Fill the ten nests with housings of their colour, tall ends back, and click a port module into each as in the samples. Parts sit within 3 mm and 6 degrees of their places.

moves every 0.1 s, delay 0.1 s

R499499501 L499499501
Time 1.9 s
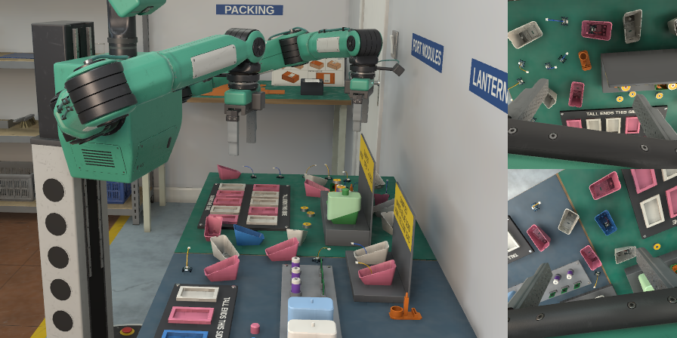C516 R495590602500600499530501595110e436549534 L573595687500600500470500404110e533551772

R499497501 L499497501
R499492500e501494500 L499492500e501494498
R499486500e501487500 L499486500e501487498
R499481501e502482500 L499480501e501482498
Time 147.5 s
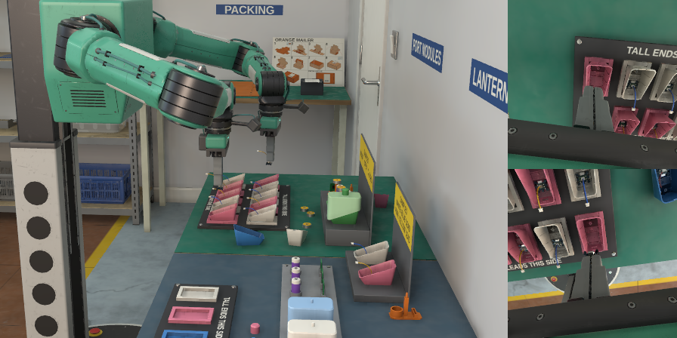C516 R480623644500600500495500400001e472553554 L513626712500600500489500401000e495564803

L497507498500497500500
hold
hold
R499510500500501500500 L499506501499500500500
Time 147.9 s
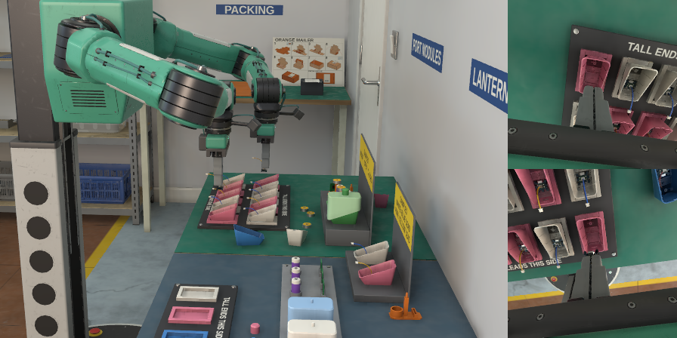C516 R480623644500600500495500400001e472553554 L511630710500600500495500400000e495567802

R499522499500502500500 L499513501
R499531499500503500500 L499518501
R499534499e498517502 L499520500
R498529500500501500500e500513504 L499517500
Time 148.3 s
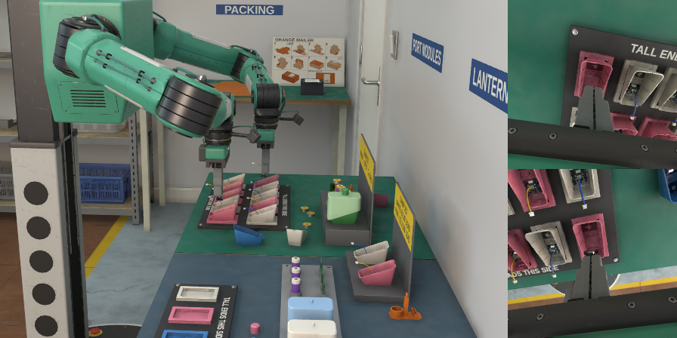C516 R480632644500600500492500400001e471559554 L511635711500600500495500400000e494570802

R499519500 L500511501
R499509501 L499505501
hold
hold
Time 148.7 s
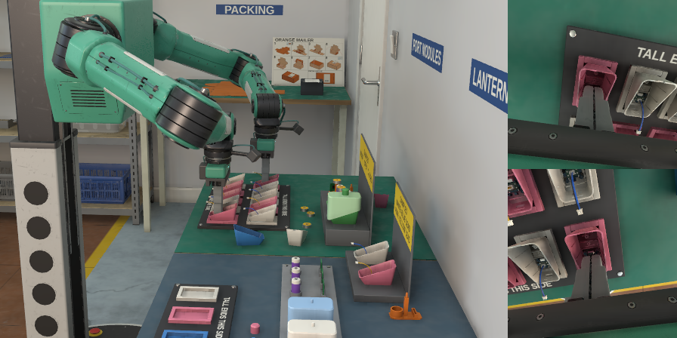C516 R480641644500600500492500400001e471563555 L511641711500600500495500400000e494572802

hold
R500499500500501500500 L499500500500499500500
R500501500 L499502500
R499503500 L499503500
R499504500 L499504500
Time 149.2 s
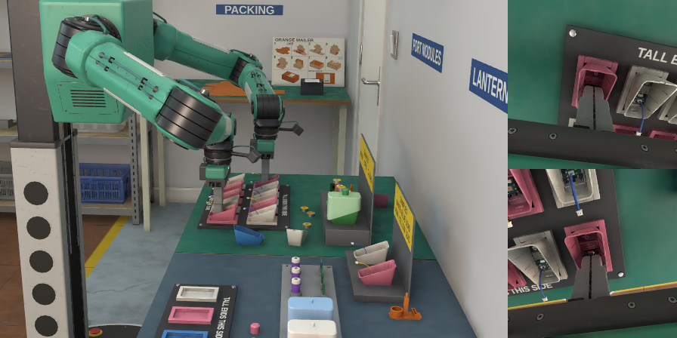C516 R480642644500600500491500400001e471563555 L511641711500600500496500400000e493573802

R499505500 L499506500
R499506501 L499507501
R499510500 L499509501
R500512500 L499512501
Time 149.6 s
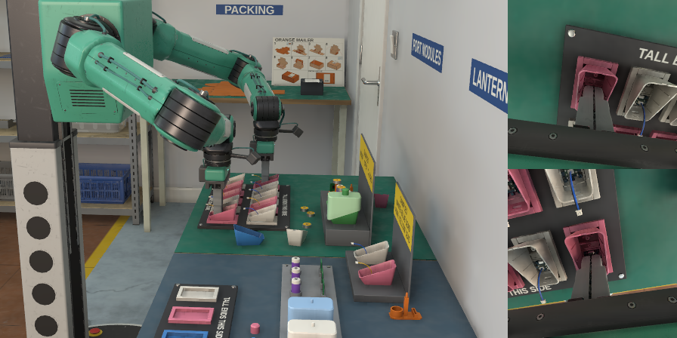C516 R480643644500600500491500400001e471564555 L511642711500600499496499400000e493573802

R500511500
hold
R500506500 L500506501
R500501500 L500501501e502498499
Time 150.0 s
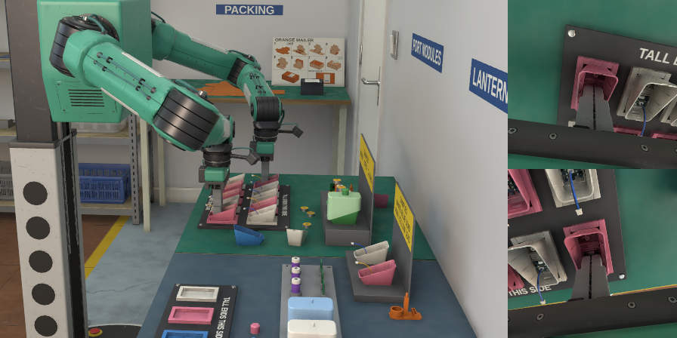C516 R480643644501600500491500400001e471564556 L511643711500600499496499400000e493574801

R500498500 L499498501
R500497500 L499497500
R499496500 L499496500
hold
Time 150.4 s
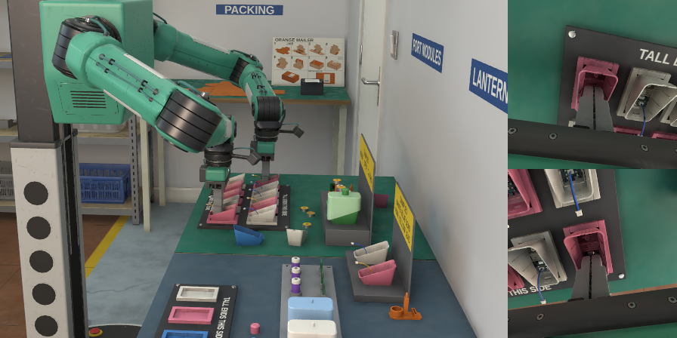C516 R480643644499600500491500400001e471565555 L511642711499600500496500400000e494573802

hold
hold
R499502501 L499502500
R499503501500499500500 L499504500
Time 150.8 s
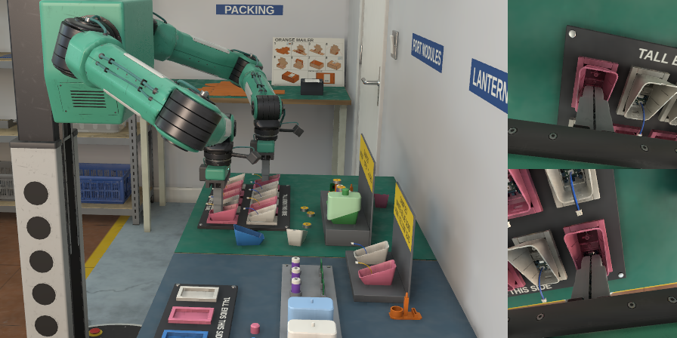C516 R480642644500600500491500400001e470564555 L511642711500600500496500400000e494573802

L499503501
hold
hold
L499499500
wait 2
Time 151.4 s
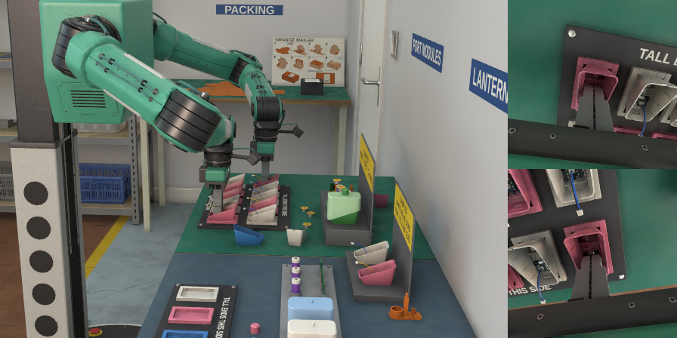C516 R480643644500600500492500400001e470565555 L511643711500600500496500400000e494573802

R499500500
R499500500500500499510 L499499500500500500510
R499500500500500499508 L499500500500500500508
R499500500500500500500
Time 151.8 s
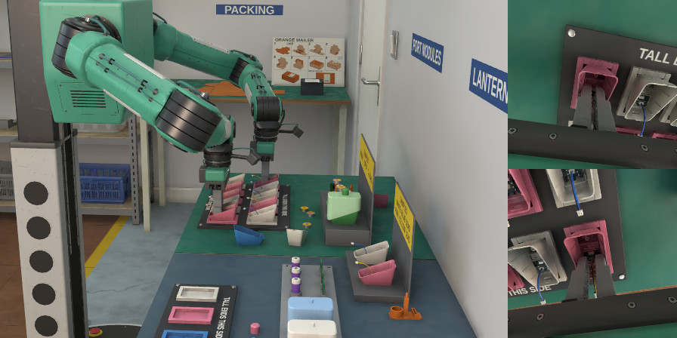C516 R480643644500600500492500400010e470565555 L511642711499600500496500400007e494573801

R499500500500500500497
hold
R499499501500500500507
hold
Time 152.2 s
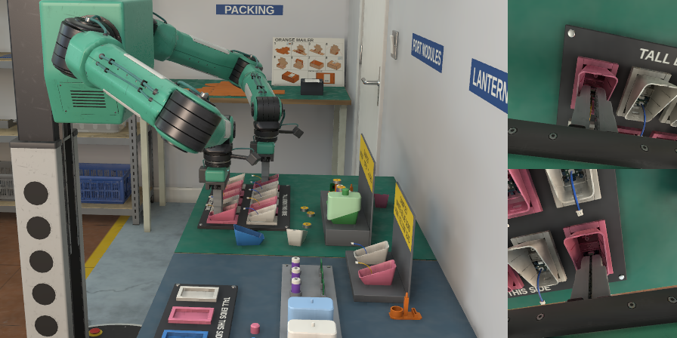C516 R480643644500600500492500400001e470565555 L511643711499600500496500400007e494573801

hold
R499496500 L500495501
R499486500 L499486501
R499476500 L499477500
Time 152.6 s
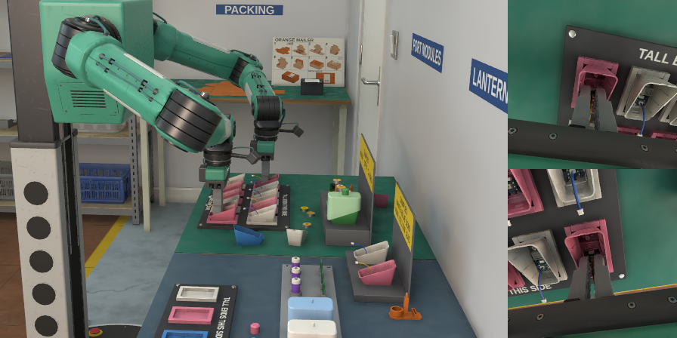C516 R480642644500600500492500400006e470564555 L511641711499600500496500400007e494573802

R499467500 L499468500
R499466500 L499466500
R500473500e503483498 L499472500
R499483500 L499483500
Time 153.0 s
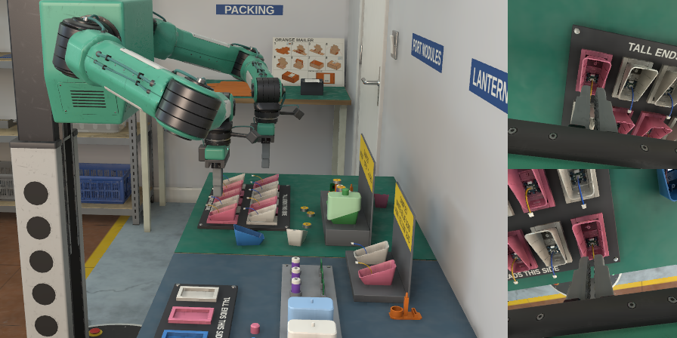C516 R480628644500600500492500400006e471559554 L511628711500600499496499400007e495568803

L499493500
L499498500
hold
hold
R499491500500500500540 L493494500500500499540
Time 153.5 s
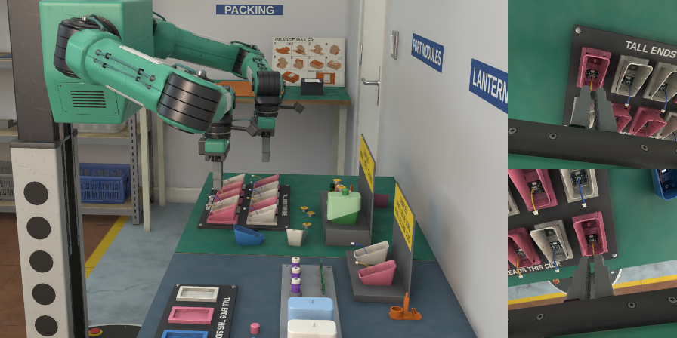C516 R480626644500600500492500400006e471555553 L511625711499600500496500400007e495566803

R499480500500500500540 L486487501500500499540
R499469500500500500540 L477478502500500500540e501489503
R499462500500500500540 L470471502500500500540
R499462501500500500528 L466468503500500500532
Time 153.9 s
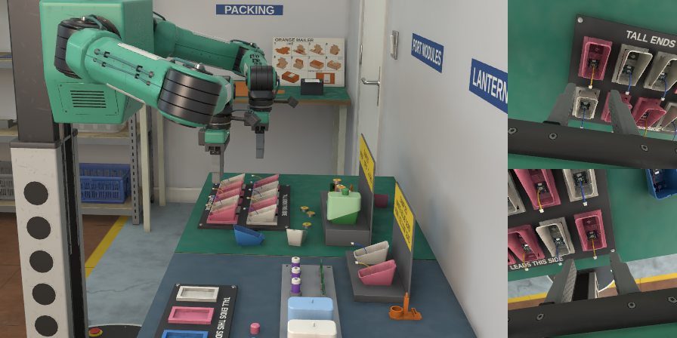C516 R480618644500600500492500400052e471551553 L505620711500600500496500400048e495563804

R499467501 L466468503
R499475501 L470472502
R499484500 L475477501
R499492500 L482483501
